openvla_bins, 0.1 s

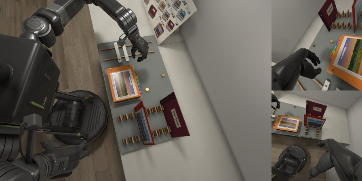R -222 169 439, -49 3 87, 85 25 46, 96, tips 15 -12 123, 23 106 124, 6 106 125, -10 40 66, -22 39 60. L 5 -184 784, -24 34 91, -92 -39 -9, 12, tips 15 -33 124, 24 -61 125, 7 -61 125, -10 -40 66, -21 -39 60. Base. Camera 1592, 9 -32 -94

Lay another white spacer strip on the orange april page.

128 128 128 128 128 128 255 128 128 128 128 128 128 128 128 128 128 128 128 128 128 128 127 125 127 127 139 137 32 128 128 128 128 128 128 128 128 128 128 128 128 128 128 128 128 128 128
